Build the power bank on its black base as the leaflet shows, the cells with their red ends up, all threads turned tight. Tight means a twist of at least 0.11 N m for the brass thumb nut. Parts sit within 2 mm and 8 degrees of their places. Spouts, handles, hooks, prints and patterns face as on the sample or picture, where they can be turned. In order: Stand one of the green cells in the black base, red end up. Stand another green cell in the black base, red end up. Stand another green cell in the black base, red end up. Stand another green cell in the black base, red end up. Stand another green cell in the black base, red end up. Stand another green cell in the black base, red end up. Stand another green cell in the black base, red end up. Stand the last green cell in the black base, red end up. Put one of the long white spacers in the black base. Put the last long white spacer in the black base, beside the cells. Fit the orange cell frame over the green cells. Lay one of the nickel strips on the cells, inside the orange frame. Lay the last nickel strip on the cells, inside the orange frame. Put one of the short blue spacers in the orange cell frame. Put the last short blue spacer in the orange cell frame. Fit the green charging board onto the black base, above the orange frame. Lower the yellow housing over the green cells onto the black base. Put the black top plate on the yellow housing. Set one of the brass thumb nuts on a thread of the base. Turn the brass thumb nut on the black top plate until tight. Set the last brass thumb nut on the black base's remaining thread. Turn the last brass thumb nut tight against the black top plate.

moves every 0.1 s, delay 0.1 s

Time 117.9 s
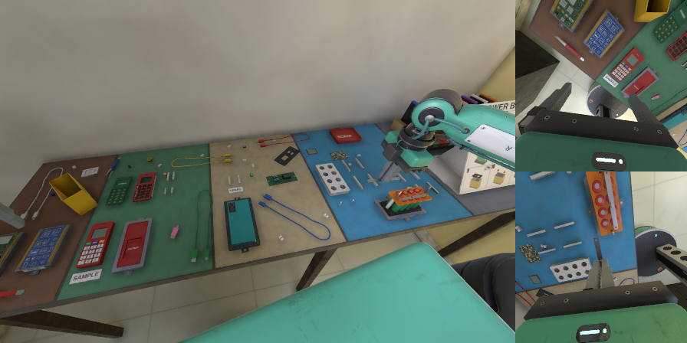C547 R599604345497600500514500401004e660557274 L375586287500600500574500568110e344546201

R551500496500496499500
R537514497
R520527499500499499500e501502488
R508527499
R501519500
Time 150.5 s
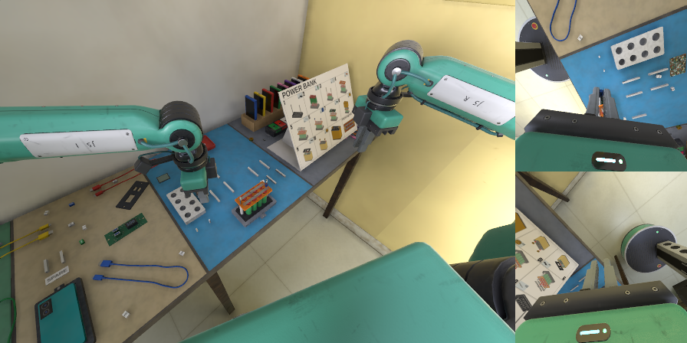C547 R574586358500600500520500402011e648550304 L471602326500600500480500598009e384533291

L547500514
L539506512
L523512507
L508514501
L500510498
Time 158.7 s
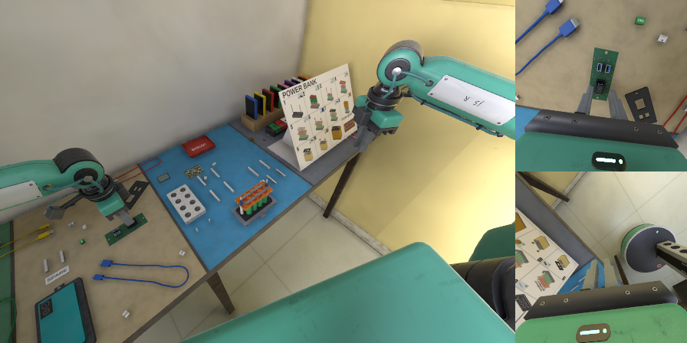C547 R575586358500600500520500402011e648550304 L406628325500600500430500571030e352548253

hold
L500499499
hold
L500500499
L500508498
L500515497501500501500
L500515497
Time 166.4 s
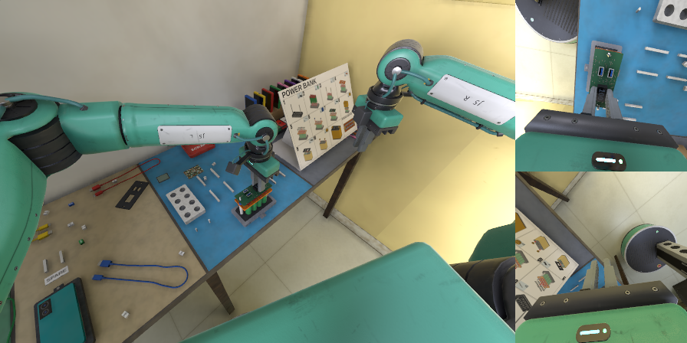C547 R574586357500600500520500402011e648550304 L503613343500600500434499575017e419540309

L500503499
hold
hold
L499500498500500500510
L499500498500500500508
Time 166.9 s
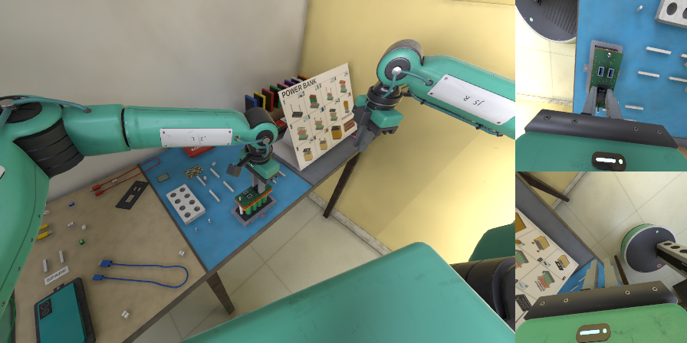C547 R574586357500600500520500402011e648550304 L503615344499600500434499575017e419541309

L499497499
L500489499
L499479498
L497470497500499500500
L491467494500498500500
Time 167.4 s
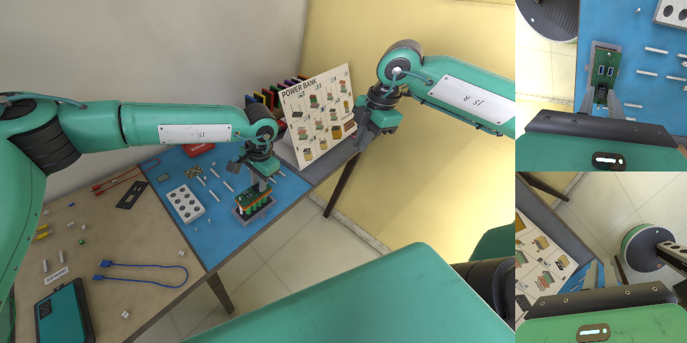C547 R574586357500600500520500402011e648550304 L503611343499600500434499575025e419539309

L475477486500494500500
L459490477500489500500
L451498473500487499500
L451500472500486500500
L452500472500486500500e456494475
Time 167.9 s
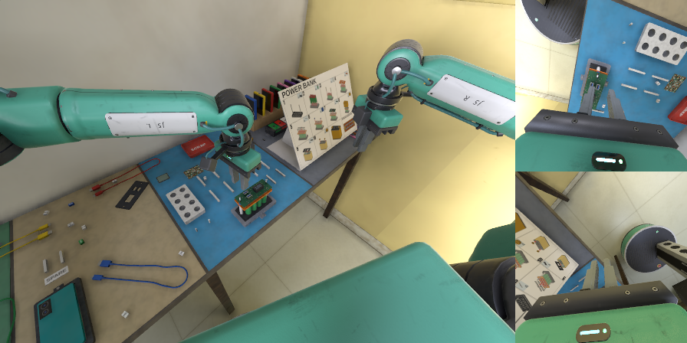C547 R574586357500600500520500402011e648550304 L488601335500600501424500565025e402532302

L452500473500487500540e456495472
L451500473499487500540e457497469
L451501472499487501540
L451501472499487501523
L451500473500487500500
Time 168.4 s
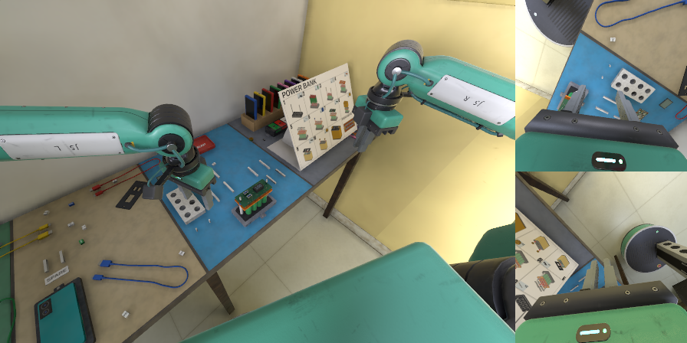C547 R574586357500600500520500402011e648550304 L463602321500600500410500544066e379530285

L451500473500486500500
L451500472500486500500e464501452
L451500472499487501500
L452500472499487501500
L451501473500487500500
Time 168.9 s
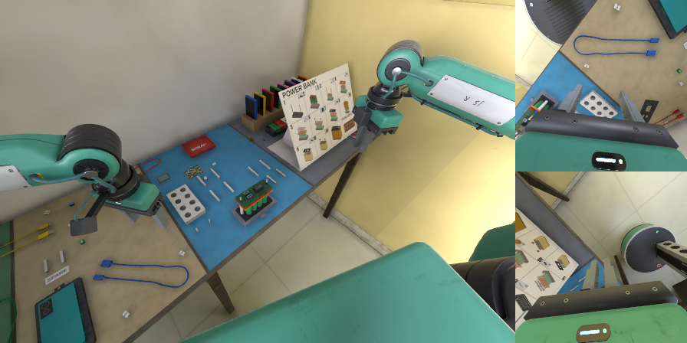C547 R575586358500600500520500402011e648550304 L437602306500600500402500520070e358531260

L451500473500487500500
L451500472500487501500
L452500473500487501500e485512439
L452500473500487500500e490514438
L452500473500487500500e494517438
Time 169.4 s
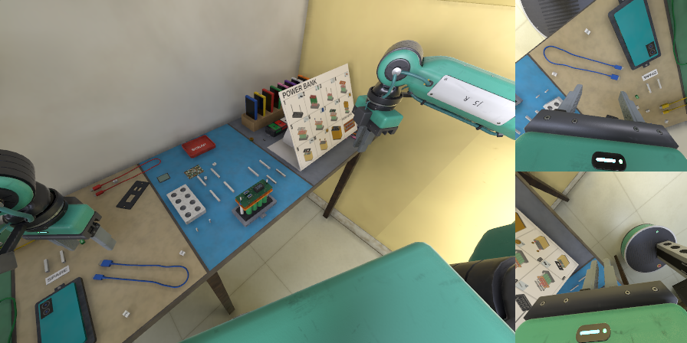C547 R575586358500600500520500402011e648550304 L411603292500600501400500496070e345538227

L451500473499486501500
L451500473499486501500
L452500473500487500500
L452500473500487500500
L452500473500487501500
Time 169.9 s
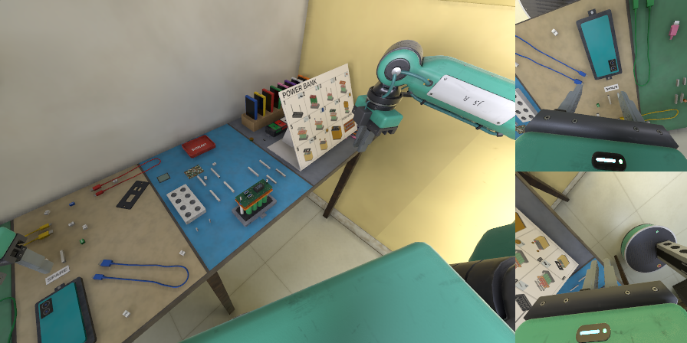C547 R575586358500600500520500402011e648550304 L385603278500600500404500471070e345550194

L452500473500487501500
L451500473500487501500
L452500473500487501500e514515469
L452500473500487501500e513514475
L452500474500487500500e512512478
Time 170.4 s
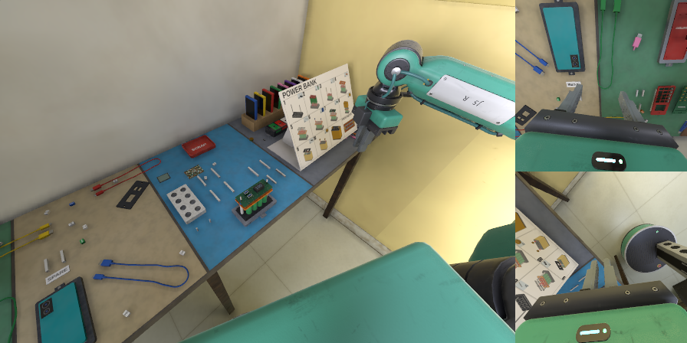C547 R574586358500600500520500402011e648550305 L359604263500600500414500448070e353559171

L452500473499486500500e510510483
L452500473500486501500e509509487
L452500473500487501500e508507488
L452499474500487501500e505504493
L452499474500487501500e503503496
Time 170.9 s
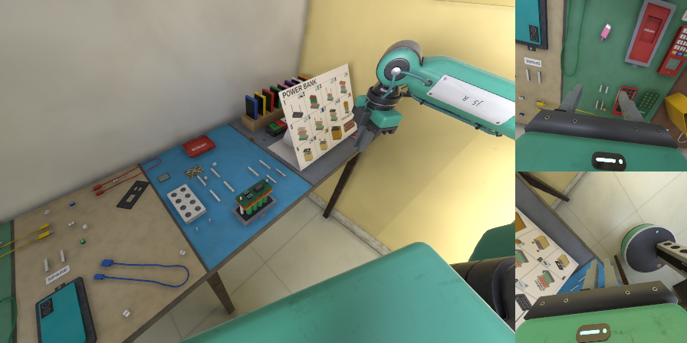C547 R574586358500600500520500402011e648550305 L333604249500600500430500429070e359565161

L453499474500487501500e502501497
L453500473500487501500e500499500
L452500473500487501500e498499503
L452499474500487501500e495497507
L452499474499487501500e494496509
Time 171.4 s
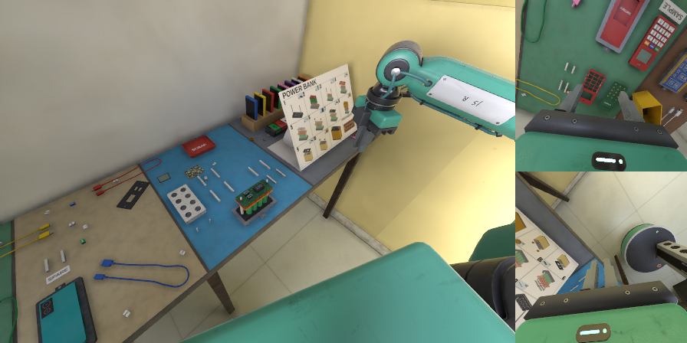C547 R574586358500600500520500402011e648550305 L308605234500600500450500414070e360566160

L452499474499487501500
L455499476500487501500
L472499486500492501500
L491498496
hold
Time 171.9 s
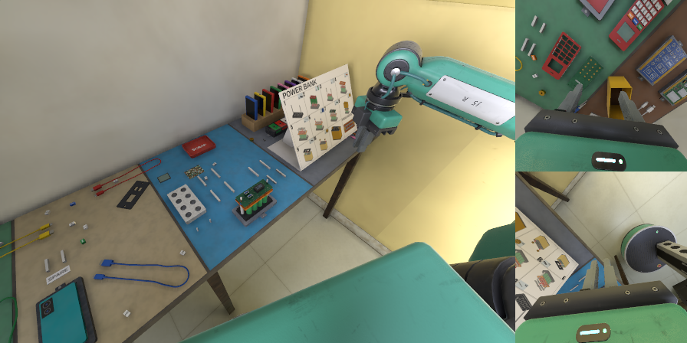C547 R575586358500600500520500402011e649550305 L285606222501600500470500405070e357563165

hold
hold
hold
L501499501
hold
hold
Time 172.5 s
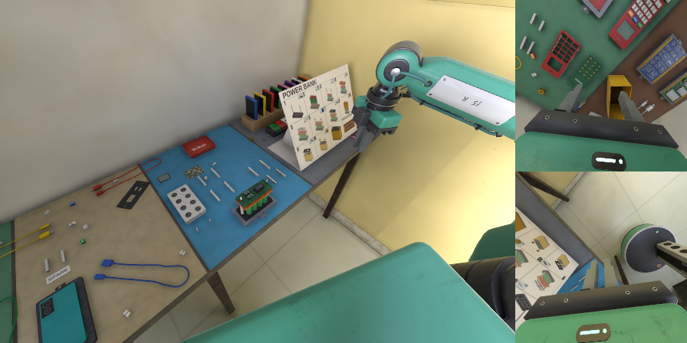C547 R575586358500600500520500402011e649550305 L285605222500600499469499405070e357563165

hold
L481499489500494500500
L462500479500489500500
L457505476500488500500
L463510479500490501500
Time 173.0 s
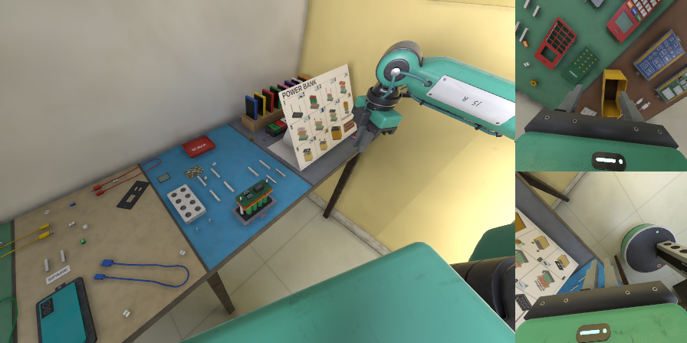C547 R574586358500600500520500402011e648550305 L277605218500600500477500403070e354561168

L478513487500494501500
L493514494
L500508498500499501500
hold
L501499499
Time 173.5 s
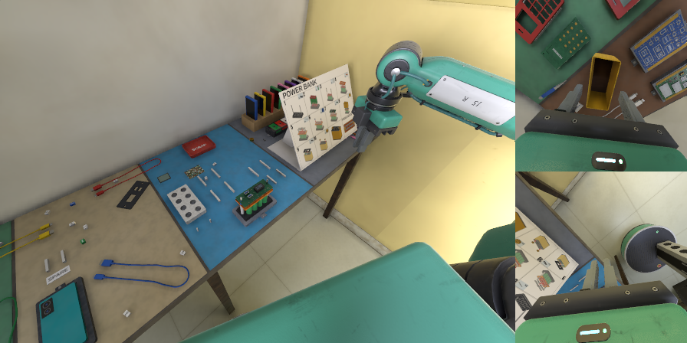C547 R575586358500600500520500402011e649550305 L267612212500600500487500401070e352558174

hold
L501500500
L502507499e500505501
L502514499
L502518499
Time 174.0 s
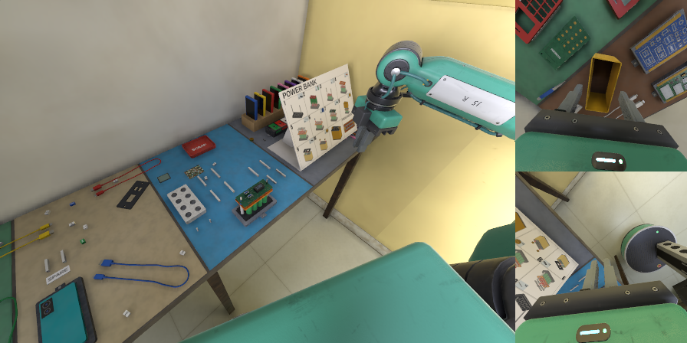C547 R575586358500600500520500402011e648550305 L267614212500600500487500401070e352558174

L502518500
L501514500
L501508500
L501503499
hold
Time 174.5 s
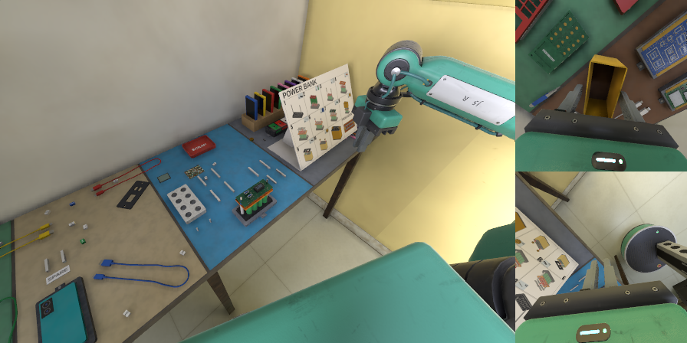C547 R575586358500600500520500402011e649550305 L267622212500600499487499401070e352559174

L501499499
L501499499500500500493
hold
L501498500500500500493
hold
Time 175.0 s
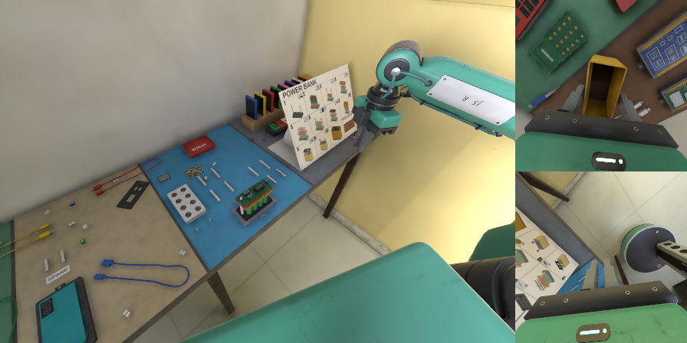C547 R575586358500600500520500402011e649550305 L267622212500600499487499401057e352559174

L502498500500500500493
L502499499
L501499499501500500493
hold
hold
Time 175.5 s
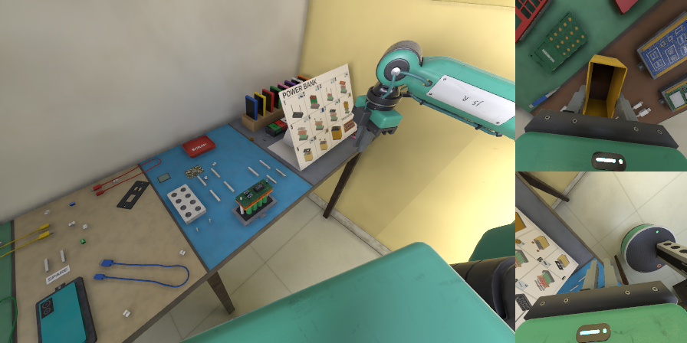C547 R575586358500600500520500402011e648550305 L267622212500600500487500401054e352559174

L501499499500500500504
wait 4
L501488500
L502476500
L505463501500501500500
L510456504500503500500
L525465513500507500500
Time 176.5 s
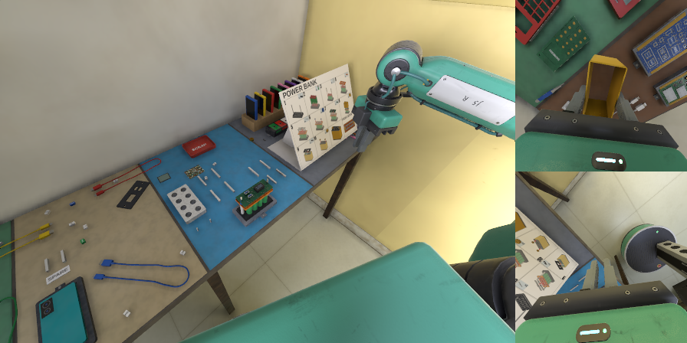C547 R575586358500600500520500402011e649550305 L268614212500600500487500401054e352559173

L539480521499511500500e510512482
L547490524500513500500
L549494526500513499500
L549496525500513499500
L549497526500514499500e506507491
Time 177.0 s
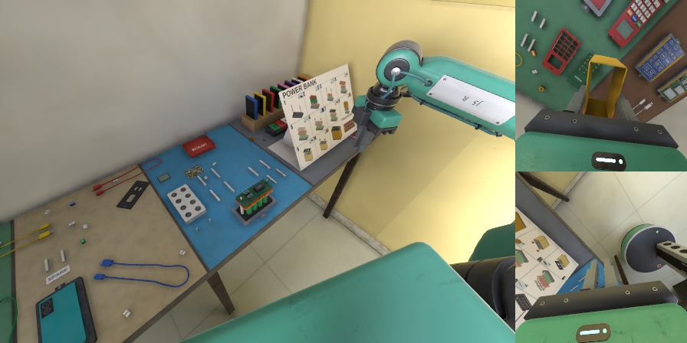C547 R575586358500600500520500402011e648550305 L287603223499600500468499405054e357563164

L550497526501514499500e505507493
L550497526501513499500e504503494
L550497526500513499500e502502497
L550497526500514499500e499501502
L549496526500514499500e498499503
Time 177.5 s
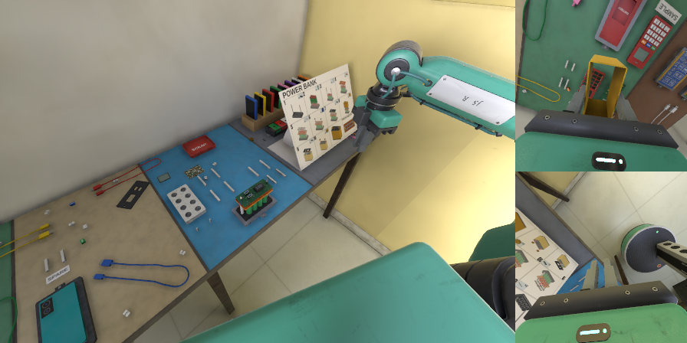C547 R574586358500600500520500402011e648550305 L312601237499600500446499416054e360566160

L549497526500514499500e496498506
L550497526501513499500
L550497526501513499500
L550496527500514499500
L549497526500514499500
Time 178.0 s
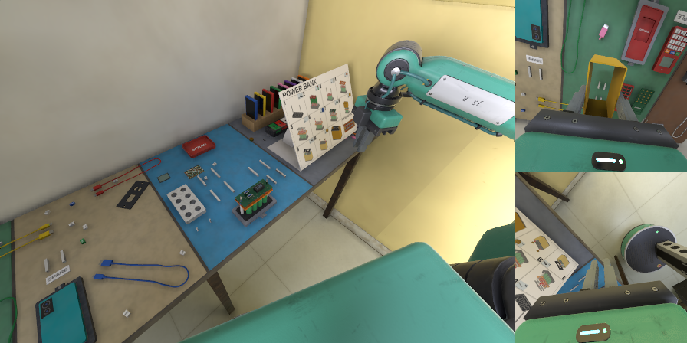C547 R574586358500600500520500402011e648550305 L337599251499600500427499432054e358564163

L549497526500514499500
L550497526500513499500
L549496526500513499500
L549496526501514499500
L549497526501514499500
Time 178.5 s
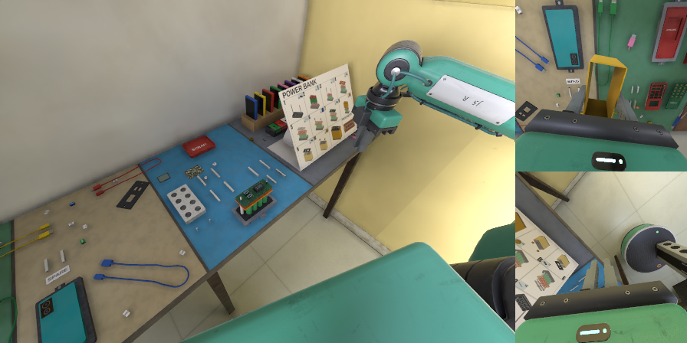C547 R574586358500600500520500402011e648550305 L363597265499600500412499452054e351557175

L549497525500513499500
Re499500501 L549496525500513499500e489478548
L549496525500513499500e491475550
L548496525500513499500e495474555
L548496525500514499500
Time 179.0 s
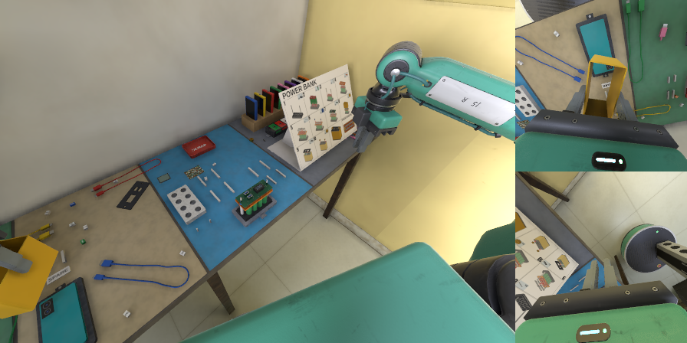C547 R574586358500600500520500402011e648550304 L389596279500600500403500475054e345547198

L549496525500514500500
L549496525501513500500
L548496525501513499500e511479560
L548496525500513499500e516479561
Re500496500 L548496525500513499500e521481561
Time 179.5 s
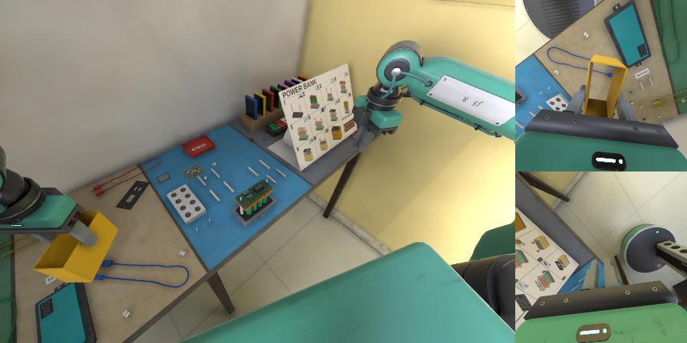C547 R574586358500600500520500402011e648550304 L414594293500600500400500500054e347535230

L548496526500513499500
L547496525501514500500
L547496525501514500500
L547496525501513499500e533491550
L547495525500513499500e535492547
